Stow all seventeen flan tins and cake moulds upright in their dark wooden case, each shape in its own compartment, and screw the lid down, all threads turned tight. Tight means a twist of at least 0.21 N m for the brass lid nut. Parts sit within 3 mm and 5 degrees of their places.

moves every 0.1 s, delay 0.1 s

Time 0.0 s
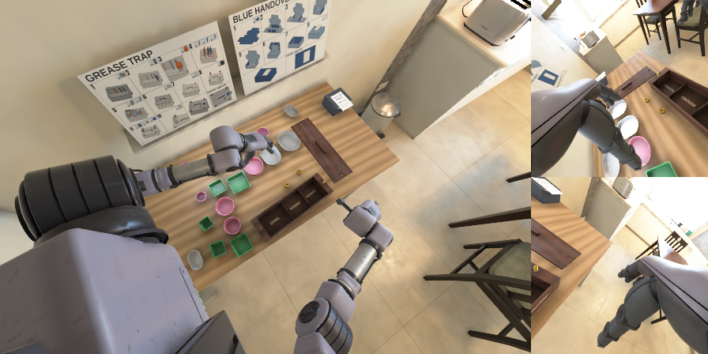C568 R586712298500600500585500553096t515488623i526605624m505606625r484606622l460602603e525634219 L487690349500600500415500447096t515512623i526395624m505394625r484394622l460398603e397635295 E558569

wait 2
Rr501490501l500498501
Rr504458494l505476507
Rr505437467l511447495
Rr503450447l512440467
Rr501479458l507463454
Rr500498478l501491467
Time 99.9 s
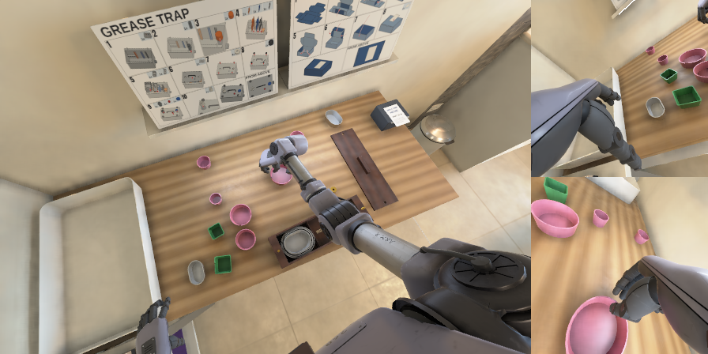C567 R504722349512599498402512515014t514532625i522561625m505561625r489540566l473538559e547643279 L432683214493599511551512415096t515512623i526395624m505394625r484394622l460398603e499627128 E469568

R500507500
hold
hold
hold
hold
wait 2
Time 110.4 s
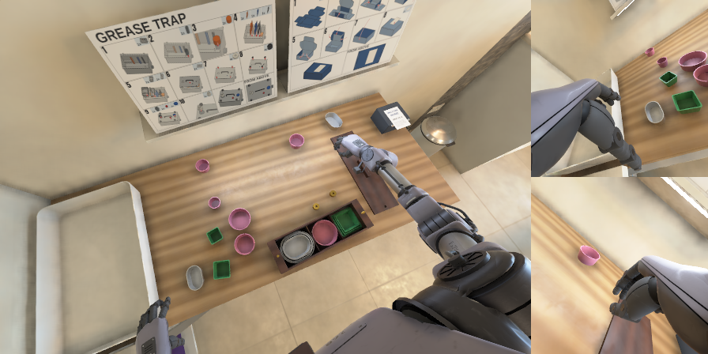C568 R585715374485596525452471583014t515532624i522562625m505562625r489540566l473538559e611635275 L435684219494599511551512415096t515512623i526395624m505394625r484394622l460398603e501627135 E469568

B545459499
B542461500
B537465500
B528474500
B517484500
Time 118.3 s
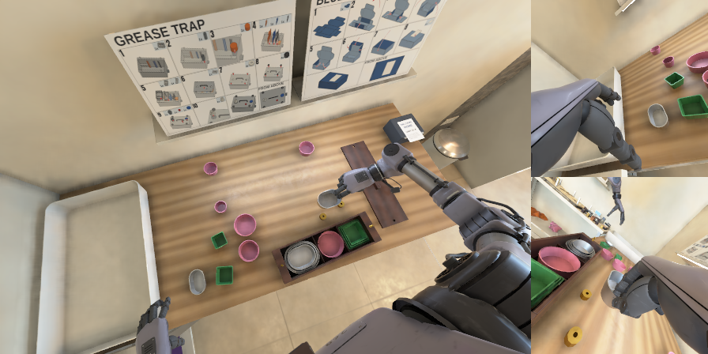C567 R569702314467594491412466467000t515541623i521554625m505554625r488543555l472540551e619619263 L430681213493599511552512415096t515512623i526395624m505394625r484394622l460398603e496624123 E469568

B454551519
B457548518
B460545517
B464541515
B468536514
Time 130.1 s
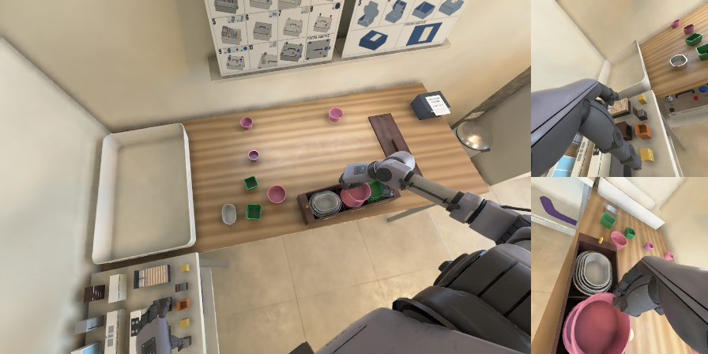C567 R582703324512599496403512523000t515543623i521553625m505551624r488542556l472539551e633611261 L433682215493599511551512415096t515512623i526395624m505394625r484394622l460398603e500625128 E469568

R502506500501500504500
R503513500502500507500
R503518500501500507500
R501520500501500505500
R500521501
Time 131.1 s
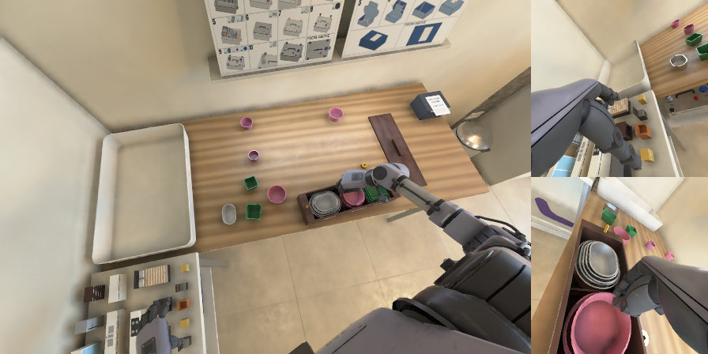C567 R582717324502600498403502523000t515543623i521553625m505551624r488542556l472540551e624623258 L433682215493599511552512415096t515512623i526395624m505394625r484394622l460398603e500625128 E469568

hold
hold
Rt504528486i499484493m500486493
Rt501510496i500494498m500495498
Rt500499500i500501500m500500499
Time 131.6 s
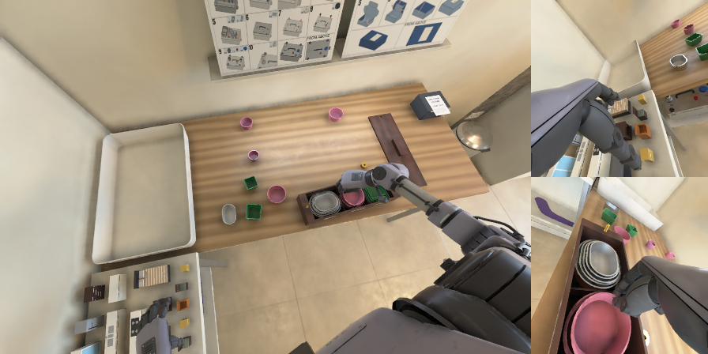C567 R582717325502600498403502523000t515542624i521553625m505551625r488542556l472540551e624623258 L433682215493599511552512415096t515512623i526395624m505394625r484394622l460398603e500625128 E469568

Rm500501500
Ri500501500m500501500
Rt500500499i500501500m500501500
Rt500498500i500503500m500503500
Rt500494500i501507500m500508500r500499503l500499502
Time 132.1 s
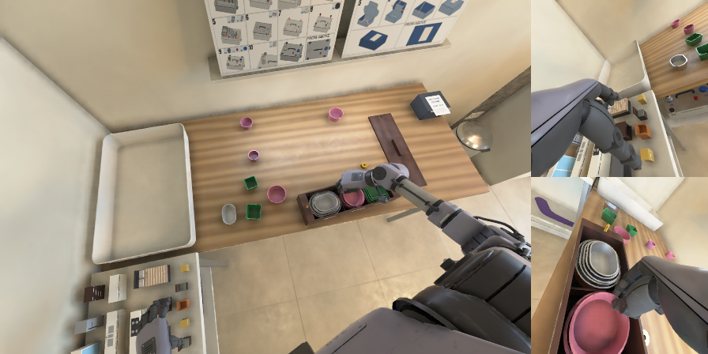C567 R582717325502600498403502523001t515539624i521556625m505554625r488542556l472540551e624623258 L433682215493599511551512415096t515512623i526395624m505394625r484394622l460398603e500625128 E469568

Rt500493500r500499505l500498505
R500500500t500495500i500503500m500507500r500499505l501498506
R499498501m500506501r500499505
R499488501r500499505l500500503
R497477502m500505502l500500502
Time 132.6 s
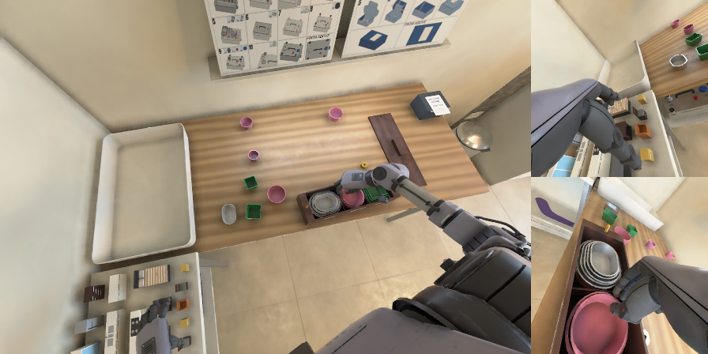C567 R582717324502600498403502523013t515533624i522562625m505561624r489541563l473538557e625623258 L433682215493599511551512415096t515512623i526395624m505394625r484394622l460398603e500625128 E469568

R487475502m500501501
R473480500m500499500
R454487500499501499500m500498499
R441492501500502498500
R432495502500502498500m500499500
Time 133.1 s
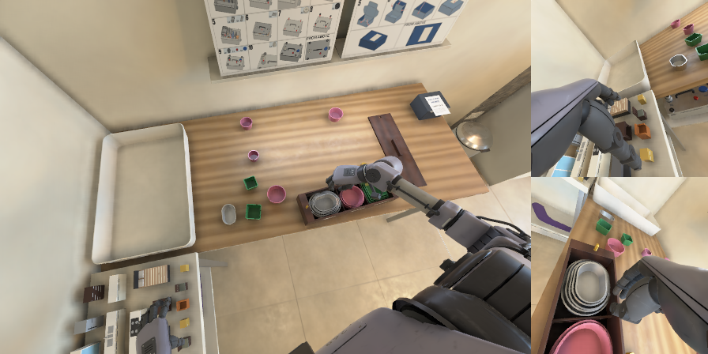C567 R564706325504600498403504524014t515532624i522561625m505562625r489540566l473538559e621627256 L434682215493599510552512415096t515512623i526395624m505394625r484394622l460398603e500625128 E469568

R432498502500502497500
R431499503500503497500
R430500502500503497500
R430501502500503497500
R432502502500502497500
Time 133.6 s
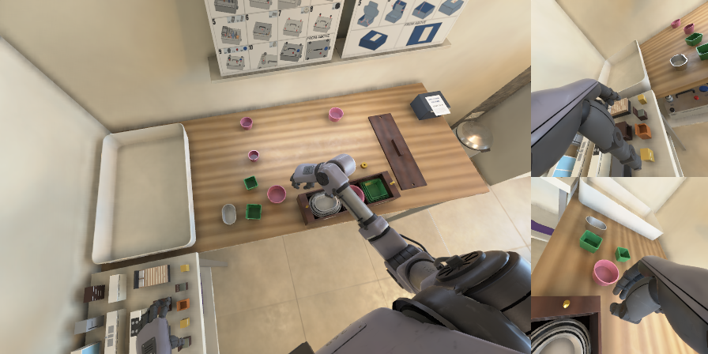C567 R532706326508600497404508528014t515532624i522561625m505562625r489540566l473538559e590647250 L433682215493599510552512415096t515512623i526395624m505394625r484394622l460398603e500625129 E469568

R436506502500502497500
R441510501
R457514500500501499500
R478515500500500499500
R492511500
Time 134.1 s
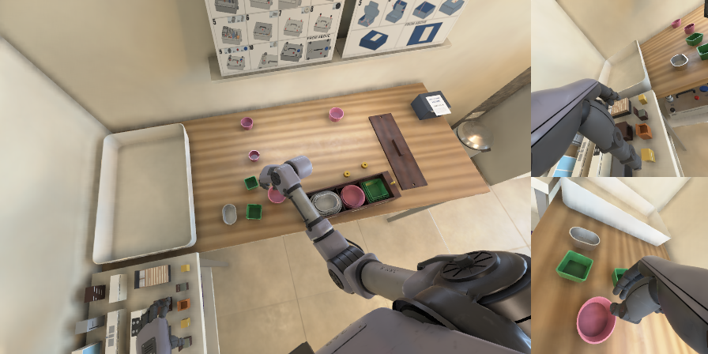C567 R504711327511599496406512531014t515532624i522561625m505562625r489540566l473538559e554651250 L433682215493599510552513415096t515512623i526395624m505394625r484394622l460398603e500625128 E469568

R496505500
hold
hold
hold
R500507500500501500500
R499514501
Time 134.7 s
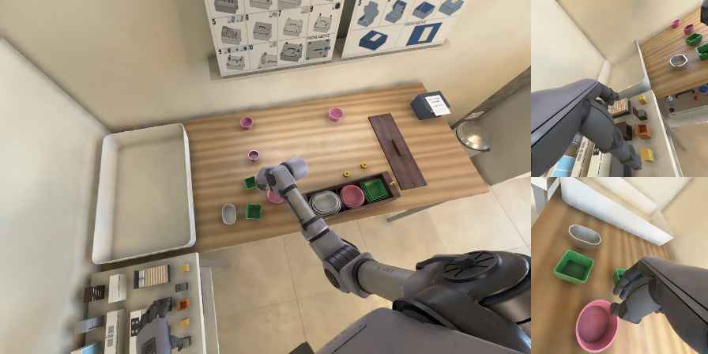C567 R502713327512599496406512531014t515532624i522561625m505562625r489540566l473538559e551651250 L433682215493599511552512415096t515512623i526395624m505394625r484394622l460398603e500625128 E469568

R499519500
R500520500
R500517500
R500512500
R500506500
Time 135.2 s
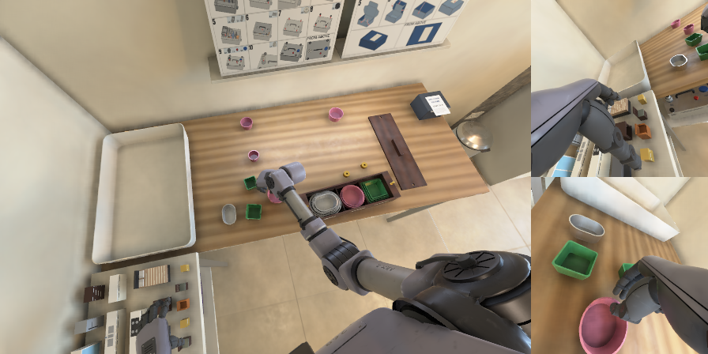C567 R502722327512599496406512531014t515532624i522561625m505562625r489540566l473538559e550650253 L433682215493599511551512415096t515512623i526395624m505394625r484394622l460398603e500625128 E469568

hold
R500500500
hold
Ri500499500m500498500
Rt500503500i500496500m500495500
Rm500495500
Rt500503500i500496500m500495500
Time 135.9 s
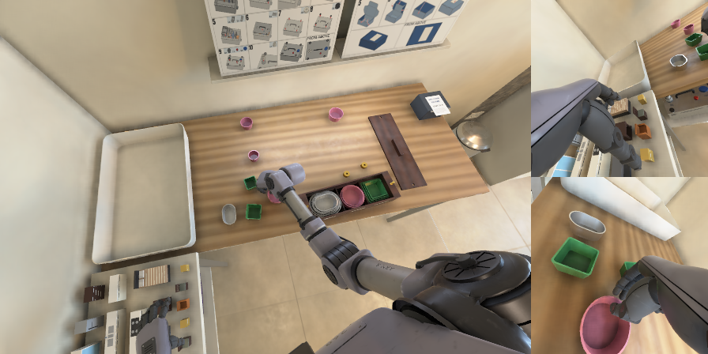C567 R502723327512599496406512531012t515533624i522560625m505560625r489540566l473538559e550650252 L433682215493599511552512415096t515512623i526395624m505394625r484394622l460398603e500625128 E469568

Rt500503500i500496500m500495500
Rt500503501i500496500m500495500
Rt500503501i500495500m500496500
Rt500504500i500496500
Rt501505498i500499499m500497498
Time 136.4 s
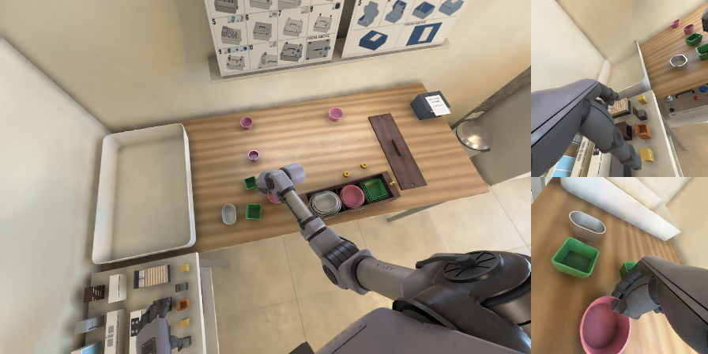C567 R502723327512599496406512531001t515537625i521554625m505552626r489540566l473538559e550650252 L433682215493599511551512415096t515512623i526395624m505394625r484394622l460398603e500625128 E469568

Rt502514494i500495497m500493496r500500498l500500499
Rt503523490i499490495m500489493r500500497l500500497
Rt503524490i499488495m500489494
R500498500r500500497l500500498
R501488500t502522490r500500497l500500498
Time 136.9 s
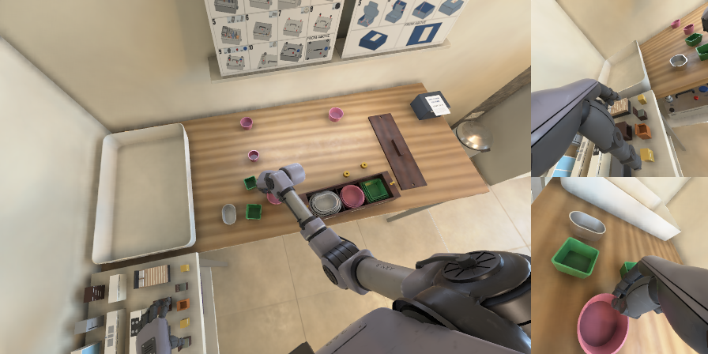C567 R502723327511599496406512531000t515540624i521553625m505551625r489540563l473538557e550650252 L433682215493599511551512415096t515512623i526395624m505394625r484394622l460398603e500625128 E469568

R503476500m500489494l500500498
R510463500500499500500r500500497l500500498
R519456499
R533460499r500501497l500501498
R545467498499499500500
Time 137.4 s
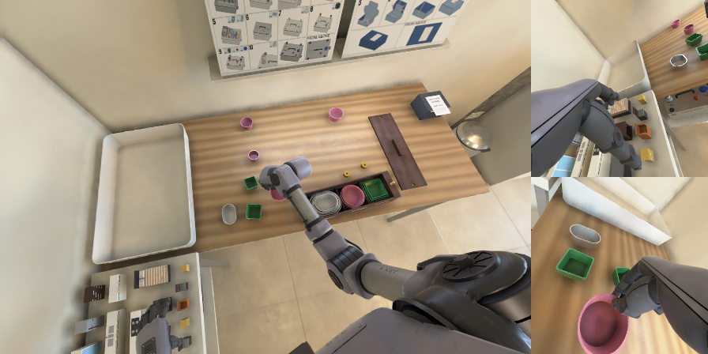C567 R508706326511599497406511531000t515541624i521553625m505551625r488540558l473538554e559652249 L433682215494599511552512415096t515512623i526395624m505394625r484394622l460398603e500625128 E469568

R554478498499498500500
R560486498i499487494r500501499l500501499
R561494498499498500500
R561498498499498500500
R561500499499498500500
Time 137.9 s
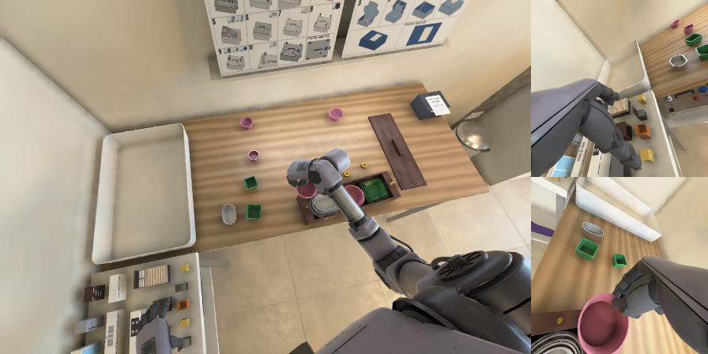C567 R534698325512599497405512528000t515541624i521553625m505551625r488542556l472539552e588648250 L433682215494599511551512415096t515512623i526395624m505394625r484394622l460398603e500625128 E469568

R561501498
R561501498499499500500
R561502498499499500500
R557504499500499500500
R550507499
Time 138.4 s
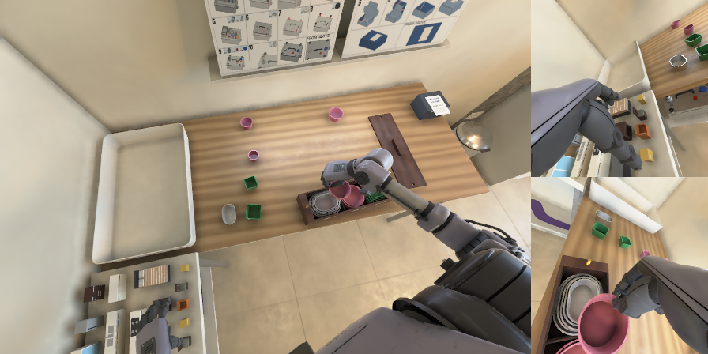C567 R566698324512599496404513526000t515541624i521553625m505551625r488542556l472540552e625623257 L433682215494599511551512415096t515512623i526395624m505394625r484394622l460398603e500625128 E469568

R535510499
R522510499
R510507499
R504504500500499500500
hold
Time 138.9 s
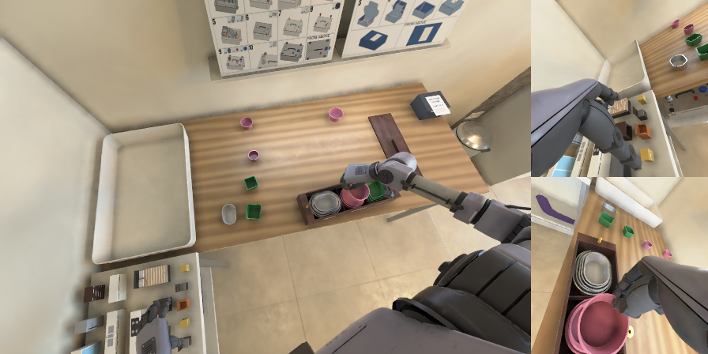C567 R583703324512599496404512525000t515541624i521553625m505551625r488542556l472540552e634609261 L433682215494599511551512415096t515512623i526395624m505394625r484394622l460398603e500625128 E469568

R500500500
hold
hold
hold
R501506501500500502500
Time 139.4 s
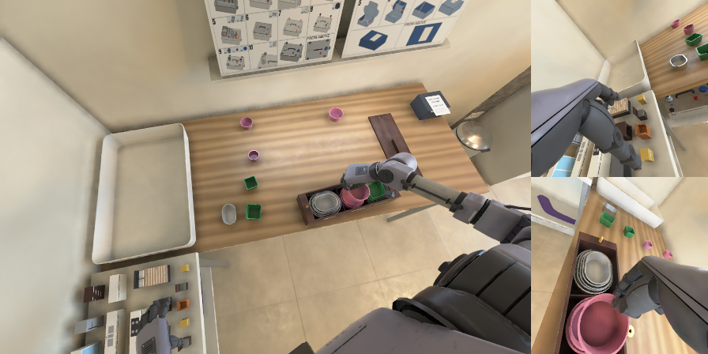C567 R583703324512599497404512524000t515541624i521553625m505551625r488542556l472540552e634609261 L433682215493599511551512415096t515512623i526395624m505394625r484394622l460398603e500625128 E469568

R502513501501500505500
R502517500501500506500
R502519500501500505500
R501520500
R500519500
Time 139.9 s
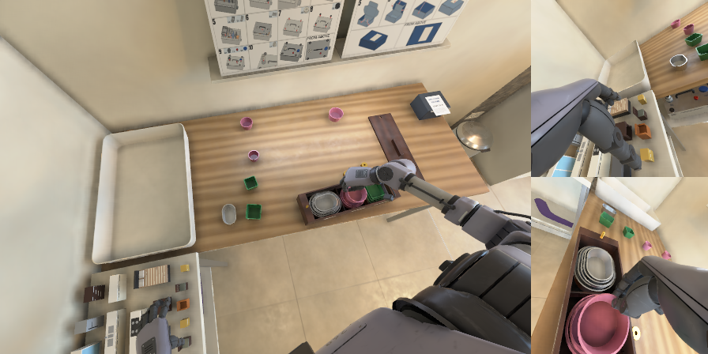C567 R584711324504600498403504524000t515541624i521553625m505550625r488542556l472540552e631615260 L433682215493599511552512415096t515512623i526395624m505394625r484394622l460398603e500625128 E469568

R500515500
R500511500
R500506500
hold
hold
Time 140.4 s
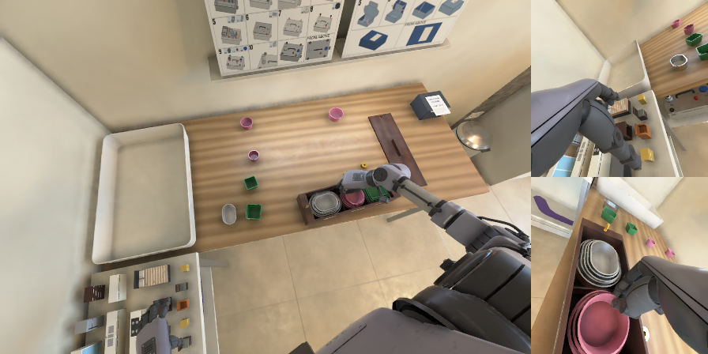C567 R583717324504600498403504524000t515541624i521553625m505551625r488542556l472540552e626622258 L433682215493599511552512415096t515512623i526395624m505394625r484394622l460398603e500625128 E469568

hold
Rt501511496i499494498m500495498
Rt500499500i500499500m500499500
Ri500501500m500501500
hold
Rt500501500i500501500m500501500
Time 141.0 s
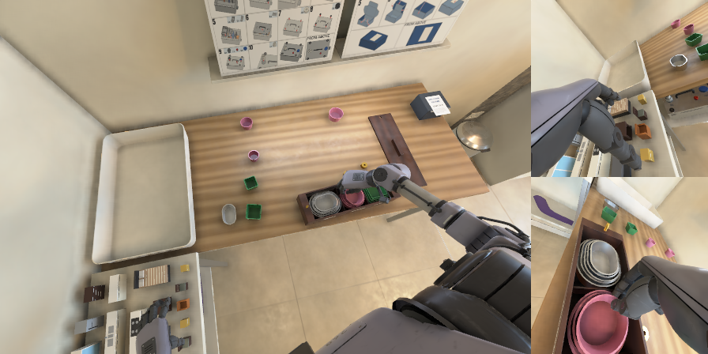C567 R583717324504600498403504524000t515538624i521554625m505552625r488542556l472540552e626622258 L433682215493599511551512415096t515512623i526395624m505394625r484394622l460398603e500625128 E469568

Rt500500499i500501500m500501500
Rt500496500i501505500m500506500
Rt500493500i501508500m500510500r500499505l500499504
Rm500508500
Rt500498500i500503500m500504500r500499505l500499505
R500494500r500499505l500499504
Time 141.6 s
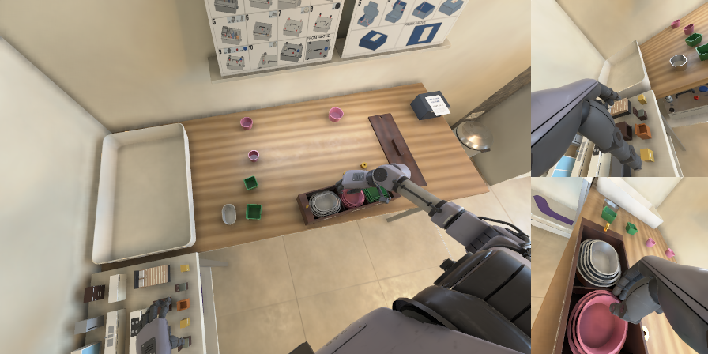C567 R583717324504600498403504524015t515532624i522562625m505561625r488541561l473539555e626622258 L433682215493599511551512415096t515512623i526395624m505394625r484394622l460398603e500625128 E469568

R500484500500501500500r500499504l500499503
R504478504500506500500r500499503
R509478511500515500500l500500501
R514484519500525499500r500500501
R518489525500533499500
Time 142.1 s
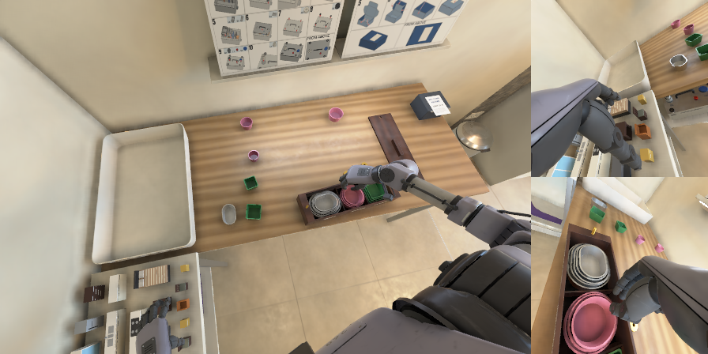C567 R586708327504600497408505539014t515532624i522562625m505562625r489540566l473538559e632614260 L433682215494599511551512415096t515512623i526395624m505394625r484394622l460398603e500625128 E469568

R519494526500537499500
R519497525499539499500
R517499523499541499500
R517500522499542499500
R517501522500543498500
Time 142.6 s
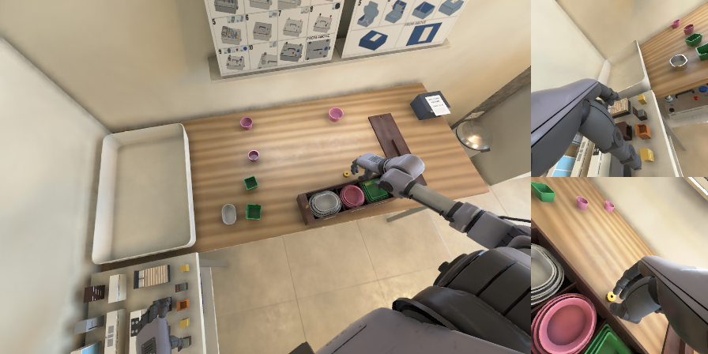C567 R596705341501600491461508592014t515532624i522562625m505562625r489540566l473538559e631616256 L433682215493599511551512415096t515512623i526395624m505394625r484394622l460398603e500625128 E469568

R518501522499543498500
R517502522499542499500
R519504524499542499500
R520507525499538499500
R520510525499534499500
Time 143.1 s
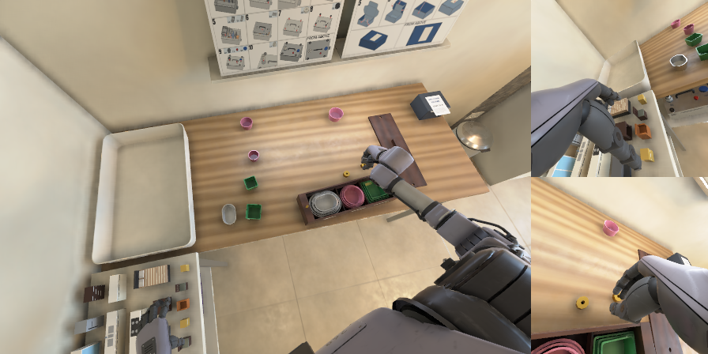C567 R605706352496599490527511596014t515532624i522562625m505562625r489540566l473538559e622626258 L433682215493599511552512415096t515512623i526395624m505394625r484394622l460398603e500625128 E469568

R517513521499529499500
R510515513499521499500
R504514505499512499500
R501508501
hold
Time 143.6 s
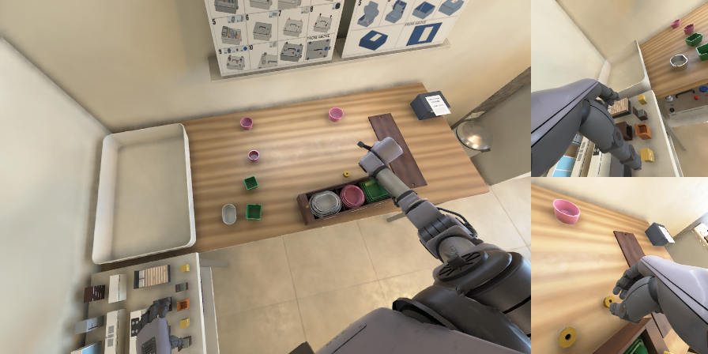C567 R611712360492599491562512578014t515532624i522562625m505562625r489540566l473538559e608634267 L433682215493599511552512415096t515512623i526395624m505394625r484394622l460398603e500625128 E469568

hold
R500500500500501500500
hold
R500500500500500500500
B501497502
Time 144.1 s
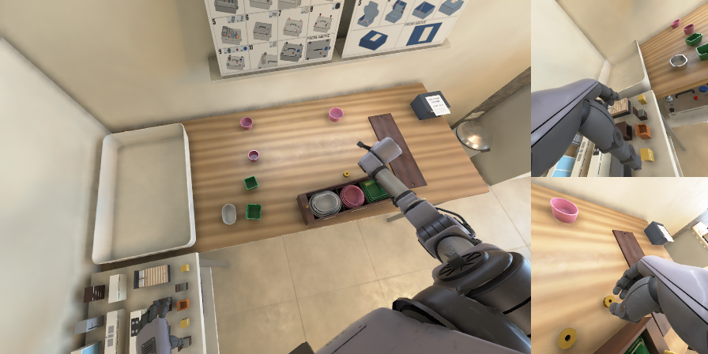C567 R611712360492599491562512577014t515532624i522562625m505562625r489540566l473538559e607635267 L433682215493599511552512415096t515512623i526395624m505394625r484394622l460398603e500625128 E469568

B503489508
B506477517
B510465526
B513455533
B516447539
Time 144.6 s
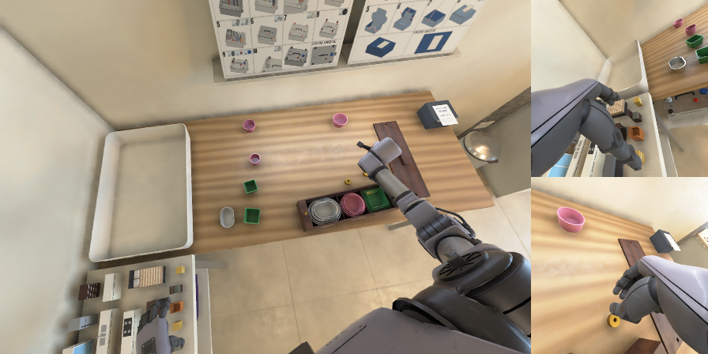C568 R610713364493599491561512579014t515532624i522562625m505562625r489540566l473538559e608635271 L435682216493599511553512416096t515512623i526395624m505394625r484394622l460398603e503625131 E469568

B518440544
B519438546
B519436548
B518439546
B517441544
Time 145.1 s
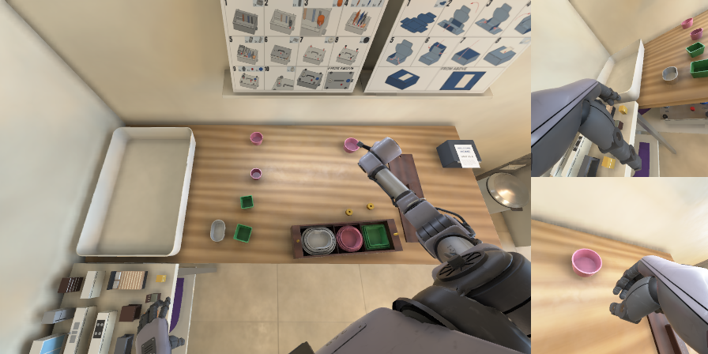C567 R613711362493599490560512579014t515532624i522562625m505562625r489540566l473538559e611633265 L439681213493599511553513416096t515512623i526395624m505394625r484394622l460398603e504624126 E469568

B515447539
B512457532
B510468524
B506479516
B503490507
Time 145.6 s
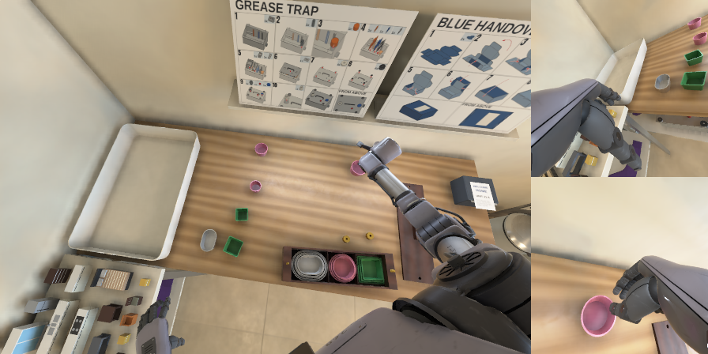C567 R611714361493599490562512578014t515532624i522562625m505562625r489540566l473538559e607636267 L434683216493599511552513415096t515512623i526395624m505394625r484394622l460398603e500626128 E469568

hold
hold
hold
hold
hold
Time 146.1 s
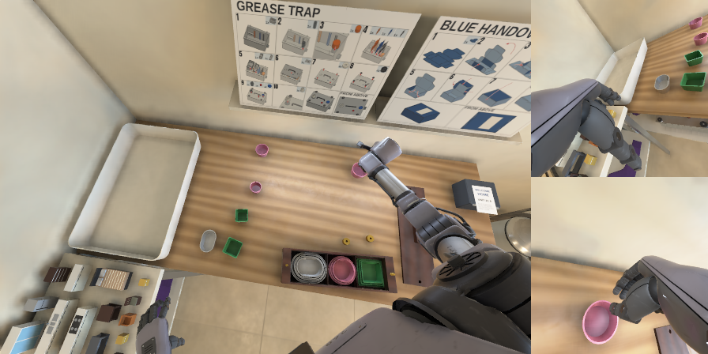C567 R611714360492599491562512578014t515532624i522562625m505562625r489540566l473538559e608636267 L434683215493599511551512415096t515512623i526395624m505394625r484394622l460398603e500626129 E469568

hold
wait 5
R501507500
R501514499
R500519499
R501520499
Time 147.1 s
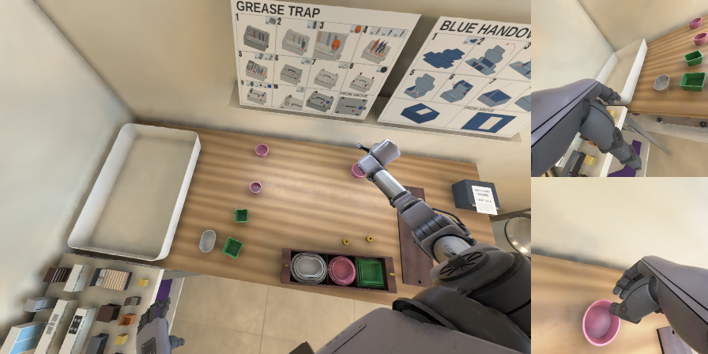C567 R611719360492599490562512578014t515532624i522562625m505562625r489540566l473538559e604638268 L434683215493599511551512415096t515512623i526395624m505394625r484394622l460398603e500626129 E469568

R501517500
R500513500
hold
R500502500
hold
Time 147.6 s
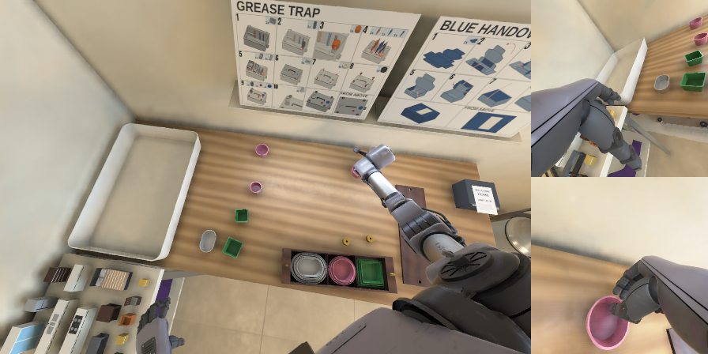C567 R611724360492599491562512578014t515532624i522562625m505562625r489540566l473538559e600639270 L434683215493599511551512415096t515512623i526395624m505394625r484394622l460398603e500626129 E469568

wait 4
R500500499
hold
hold
hold
Rm500499500
Rt500504500i500496500m500495500
hold
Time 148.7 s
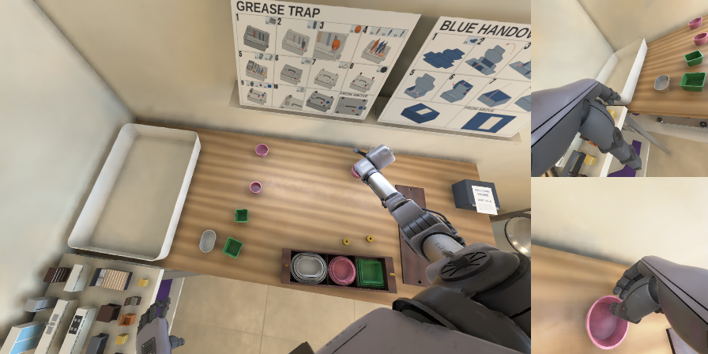C567 R612724359492599491562512578014t515532624i522562625m505561625r489540566l473538559e600639270 L434683215493599511551512415096t515512623i526395624m505394625r484394622l460398603e500626129 E469568

Ri500496500m500495500
Rt500503500i500496500m500495500
Rt500503500i500496500m500495500
Rt500503500i500496500m500495500
Rt500503500i500496500
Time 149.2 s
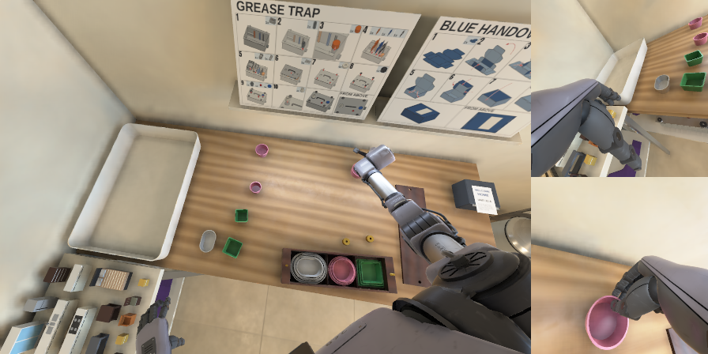C567 R612724359492599491562512578001t515538624i521555625m505553626r489540566l473538559e600639270 L434683215493599511551512415096t515512623i526395624m505394625r484394622l460398603e500626129 E469568

Rt500503499i500499500m500498499
Rt501513495i500495497m500494496r500500498l500500498
Rt503522491i499491496m500490494r500500497
Rt503523490i499489495m500489494r500500497l500500497
R500498500i499488495r500500497
